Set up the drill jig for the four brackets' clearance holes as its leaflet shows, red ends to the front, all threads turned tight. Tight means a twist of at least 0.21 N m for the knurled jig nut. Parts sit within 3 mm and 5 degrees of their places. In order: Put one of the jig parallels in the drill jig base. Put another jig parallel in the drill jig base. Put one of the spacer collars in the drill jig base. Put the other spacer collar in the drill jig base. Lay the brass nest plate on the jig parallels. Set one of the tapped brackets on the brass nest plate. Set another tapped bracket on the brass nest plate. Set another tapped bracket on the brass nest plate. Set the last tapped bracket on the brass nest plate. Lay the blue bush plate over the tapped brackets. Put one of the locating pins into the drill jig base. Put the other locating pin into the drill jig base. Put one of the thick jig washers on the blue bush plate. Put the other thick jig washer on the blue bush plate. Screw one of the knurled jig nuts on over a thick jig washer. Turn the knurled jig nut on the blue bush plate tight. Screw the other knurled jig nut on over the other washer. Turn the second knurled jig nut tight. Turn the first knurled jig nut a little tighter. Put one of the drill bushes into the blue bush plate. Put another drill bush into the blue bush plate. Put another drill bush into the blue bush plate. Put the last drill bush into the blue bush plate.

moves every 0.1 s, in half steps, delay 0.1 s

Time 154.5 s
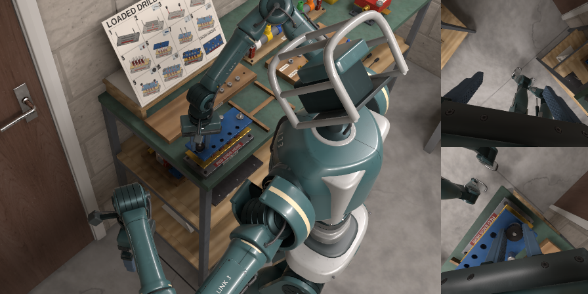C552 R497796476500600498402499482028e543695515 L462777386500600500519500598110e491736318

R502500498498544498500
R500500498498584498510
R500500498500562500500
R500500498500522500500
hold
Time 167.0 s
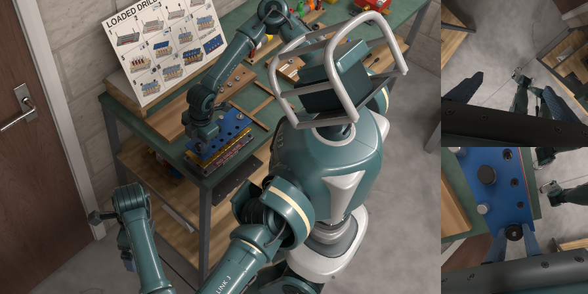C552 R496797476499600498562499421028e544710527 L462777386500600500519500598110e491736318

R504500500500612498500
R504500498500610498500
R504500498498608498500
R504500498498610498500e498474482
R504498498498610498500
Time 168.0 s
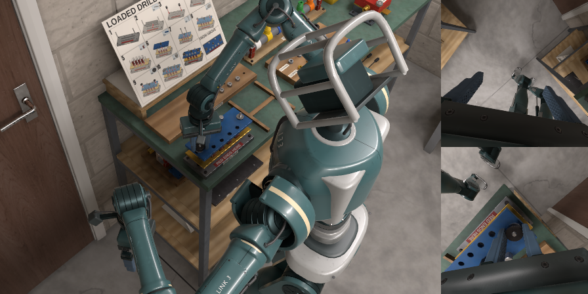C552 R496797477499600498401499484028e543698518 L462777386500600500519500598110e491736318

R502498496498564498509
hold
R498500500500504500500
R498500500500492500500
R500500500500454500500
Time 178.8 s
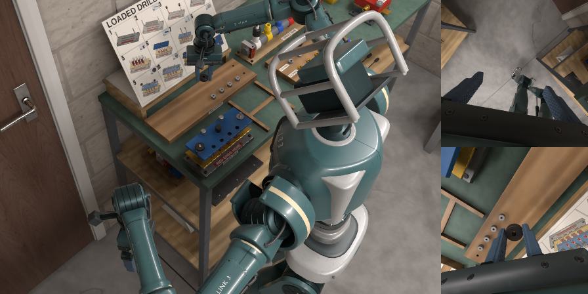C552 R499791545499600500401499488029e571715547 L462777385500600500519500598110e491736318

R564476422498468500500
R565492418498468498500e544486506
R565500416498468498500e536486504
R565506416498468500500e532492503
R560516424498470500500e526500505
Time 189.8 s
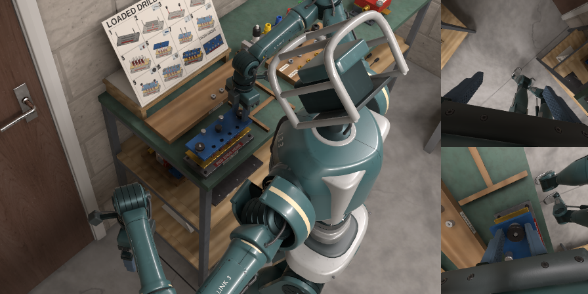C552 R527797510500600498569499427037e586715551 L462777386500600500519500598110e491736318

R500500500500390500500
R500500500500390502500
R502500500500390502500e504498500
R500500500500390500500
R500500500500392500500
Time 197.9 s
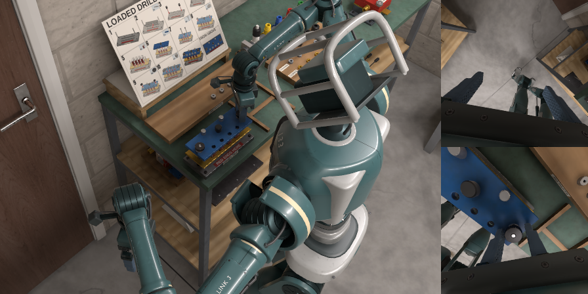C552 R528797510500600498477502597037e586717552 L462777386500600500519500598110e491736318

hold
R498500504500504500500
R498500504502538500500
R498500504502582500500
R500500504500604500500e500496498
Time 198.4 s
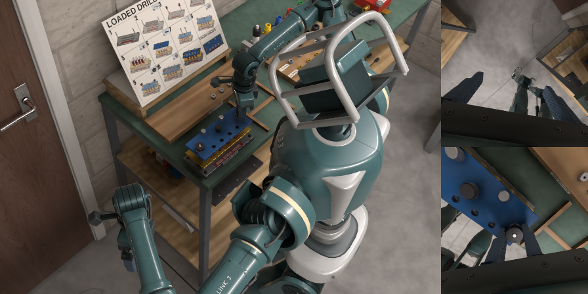C552 R528797510500600498488502599028e586717552 L462777385500600500519500598110e491736318

R500500502500610500500
R498500502500612498500
R498500502500612498500e494496497
R498500502502612498500
R498500502502610500500
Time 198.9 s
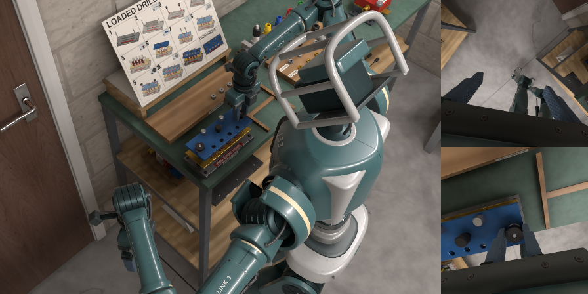C552 R528797510500600498578502563028e586717552 L462777386500600500519500598110e491736318

R498500502500610500500e498496498
R498500502500612500500
R498500502500610500500
R498500502500610498500e498498500
R498500502500610498500
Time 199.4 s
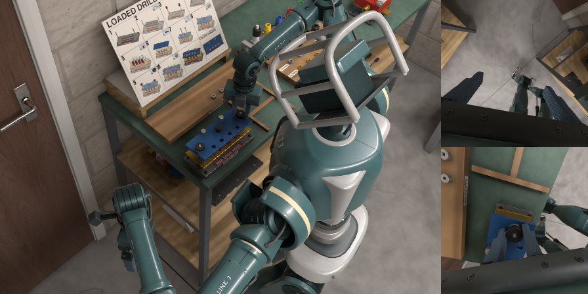C552 R528797510499600498593500464028e586716551 L462777385500600500519500598110e491736318

R498500502500612498500e496492498
R496500502500612500500
R496500502500612500500
R496500502500610500500e496494498
R496500504500610500500
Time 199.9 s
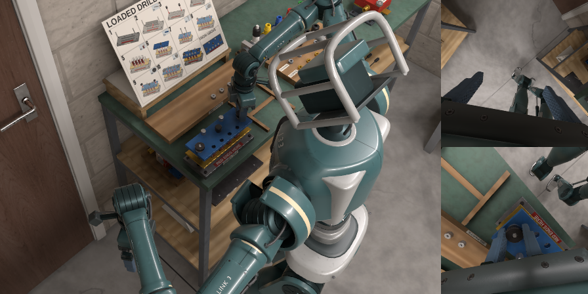C552 R528797510500600498517498401028e586715551 L462777385500600500519500598110e491736318

R496500504500610500500
R496500504500610500500e498496498
R496500504500610500500
R498500504500608498500
R498500504500574498500
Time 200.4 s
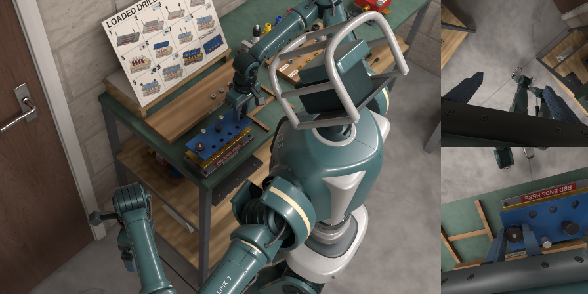C552 R528797510500600498424498435028e585714551 L462777385500600500519500598110e491736318

R498500504502530500500
hold
hold
R498500504500546500500e498492498
R498500504500592498500
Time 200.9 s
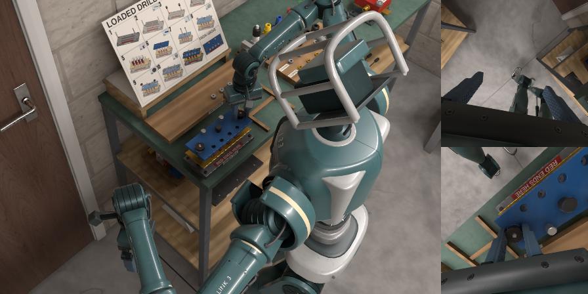C552 R528797510500600498407499464028e585714551 L462777385500600500519500598110e491736318

R498500504502608498500
R498500504502602498510e496492498
R498500504500564500509
R498500504500524500500
hold
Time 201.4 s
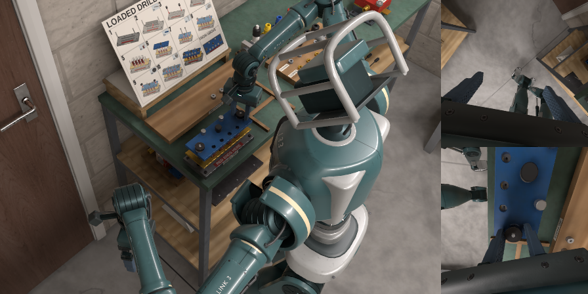C552 R527797510499600498410500543037e585713550 L462777385500600500519500598110e491736318

R502500498500492498500
R500500498500452500500
R500500500500412502500
R500500500500394502500e500502500
R500500500500390500500
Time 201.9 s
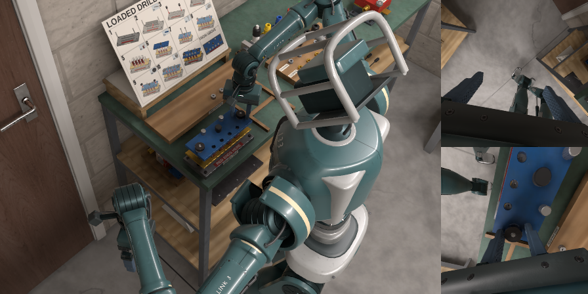C552 R528797510500600498401500512037e585714551 L462777385500600500519500598110e491736318

R500500500502390500500
R500500500500390502500e502502500
R500500500500390502500
R500500500500392502500
R500500500500390500500e502500502
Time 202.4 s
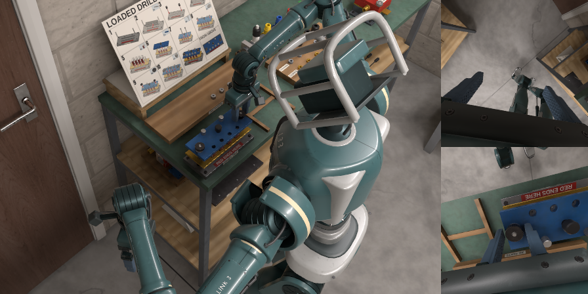C552 R528797510500600498439498421037e585714551 L462777386500600500519500598110e491736318

R500500500500390500500
R500500500500390502500
R500502500500390502500e500504500
R500500500500390500500
R500500500500392500500
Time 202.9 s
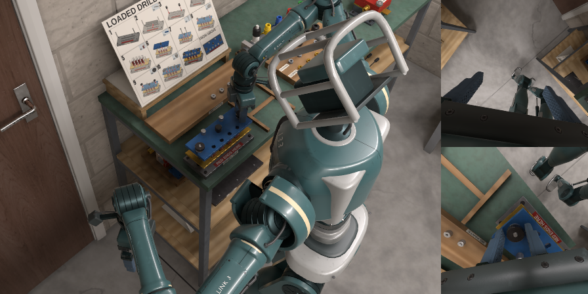C552 R528797510500600498538498408037e586715551 L462777386500600500519500598110e491736318

R500500500500390502500e502502500
R500500500500390502500
R500500500500390502500
R500500500500390500500e498502500
R500500500500390500500
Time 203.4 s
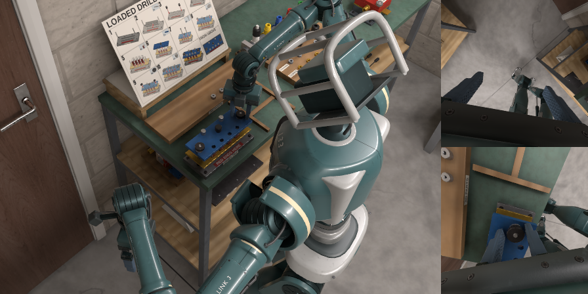C552 R528797510499600498599500485037e586716551 L462777385500600500519500598110e491736318

R500500500500390502500
R500500500500390502500e502500500
R500500500500390500500
R500500500502390500500
R500500500500390502500e502502500
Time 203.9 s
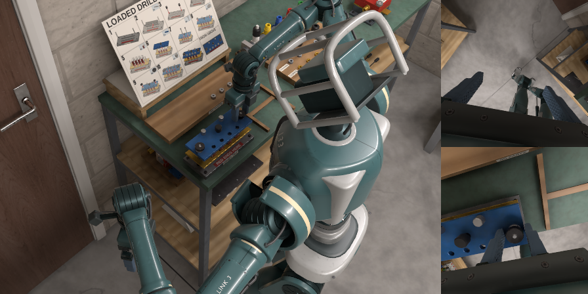C552 R528797510500600498562502578037e586717552 L462777386500600500519500598110e491736318

R500500500500390502500
R500500500500398500500
R500500500500436500500
R500500500500478500500
hold
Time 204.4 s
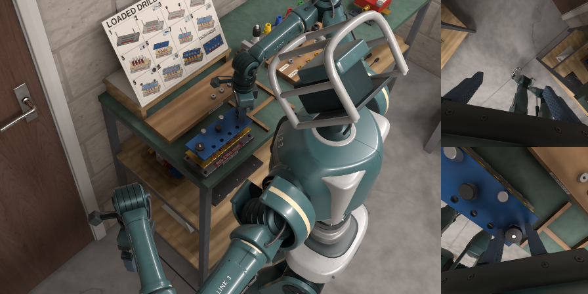C552 R528797510500600498478502598037e586718552 L462777385500600500519500598110e491736318

R500500500500500500487
hold
hold
hold
R500500504500508500500
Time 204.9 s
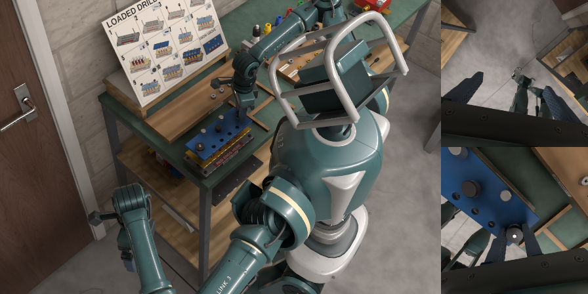C552 R528797510500600498477502597028e586718552 L462777385500600500519500598110e491736318

R500500504500546500500e500490498
R500500504502588500500
R500500504500608498500
R500500502500612498500
R498500502500612498500e498496500
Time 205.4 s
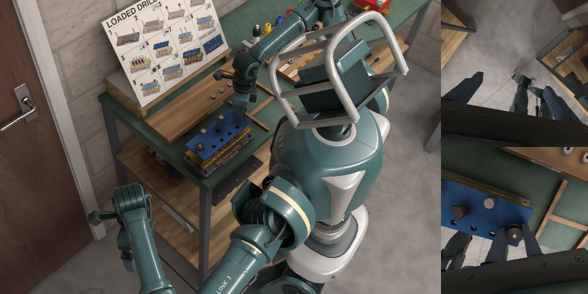C552 R528797510500600498530502595028e586717552 L462777385500600500519500598110e491736318

R498500502500612500500
R498500502502612500500
R498500502500610498500e496494498
R498500502500610498500
R498500502500610500500
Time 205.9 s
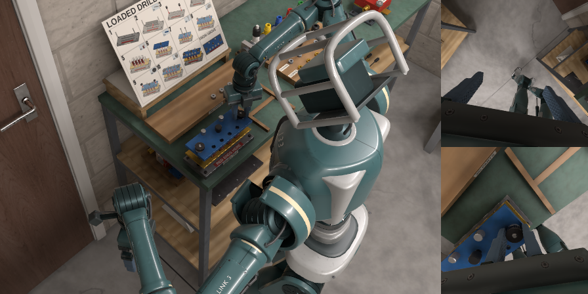C552 R528797510500600498598501522028e586716551 L462777386500600500519500598110e491736318

R498500502502610500500e496496498
R498500502500612498500
R498500502500612500500
R498500502500610500500e498494498
R496500502500610500500
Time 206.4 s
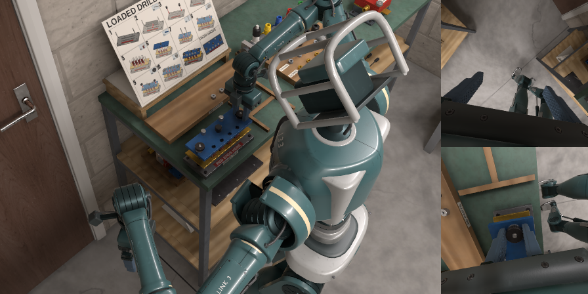C552 R528797510500600498568499427028e586716551 L462777385500600500519500598110e491736318

R496500502500610498500
R496500502500610498500e494494497
R496500504500610500500
R496500504500612500500
R496500504500610500500
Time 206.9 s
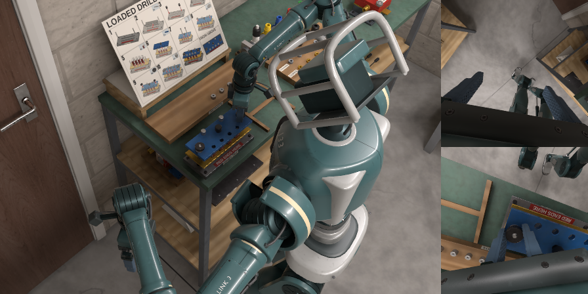C552 R528797510500600498471498404028e585715551 L462777385500600500519500598110e491736318

R496500504502610500500e496492498
R496500504502610500500
R498500504500612498500
R498500504500612498500e498494498
R498500504500610498500
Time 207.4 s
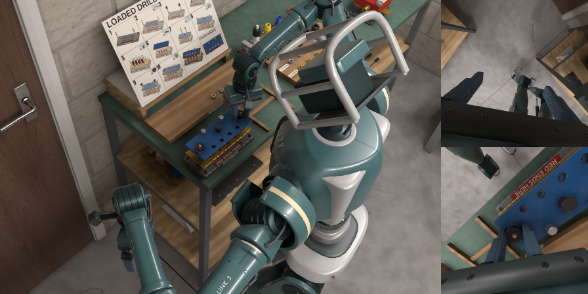C552 R528797510500600498403499476028e585714551 L462777385500600500519500598110e491736318

R498500504502604498510
R498500504502564498509
R500500502500522500500
R500500500
R500500500500492500500
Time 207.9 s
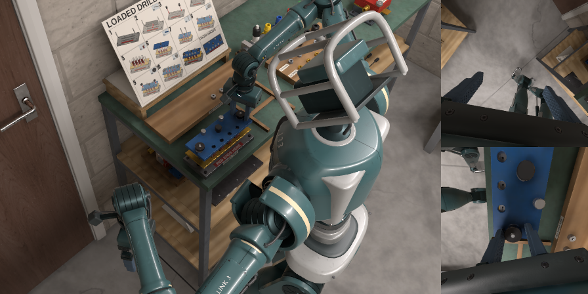C552 R528798510500600498411501545037e585714551 L462777386500600500519500598110e491736318

R500500500500452500500e496494498
R500500498500412500500
R500500500500394500500
R500500500500390500500
R500500500500390502500e502500500
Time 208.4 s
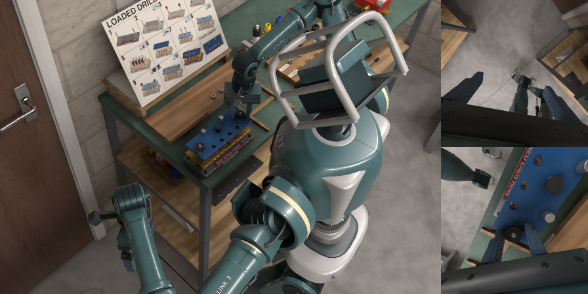C552 R528798510500600498400500492037e585714551 L462777385500600500519500598110e491736318

R500500500500390502500
R500500500500390502500
R500500500500390502500e500500500
R502500500500390500500
R500500500500390500500
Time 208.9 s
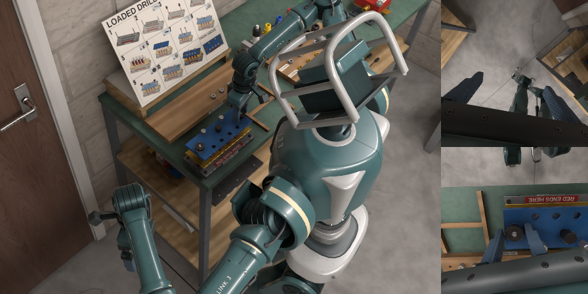C552 R528798510500600498456498410037e585714551 L462777386500600500519500598110e491736318

R500502500500390502500
R500500500500390502500e502502500
R500500500500390502500
R500500500500390502500
R500500500500390500500e502500502
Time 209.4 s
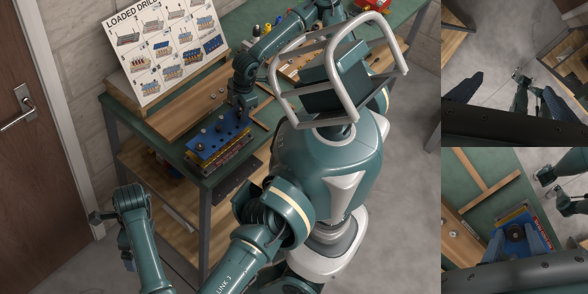C552 R528798510500600498556499417037e586716551 L462777385500600500519500598110e491736318

R500500500500392500500
R500500500500390502500
R500500500500398502500e502498500
R500500500502438500500
R500500500502478500500
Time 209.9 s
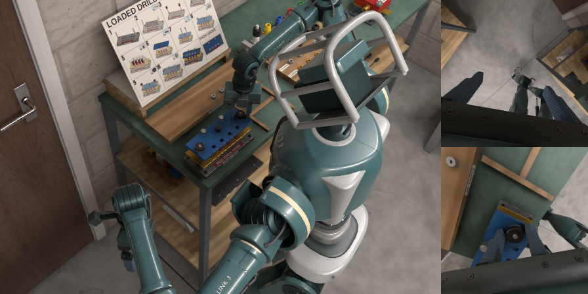C552 R528798510500600498600500504037e586716551 L462777386500600500519500598110e491736318

R500500500500496500500
hold
hold
R500500500500454500500
R500500500500408500500
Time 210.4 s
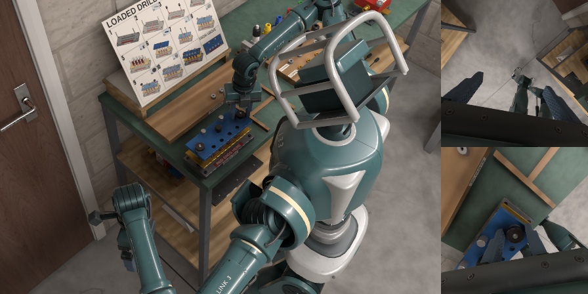C552 R528797510500600498599501514037e586716551 L462777386500600500519500598110e491736318

R500500500500392500500
R500500500500390502500e502500500
R500500500500390502500
R500500500500390500500
R500500500500390500500e498500500
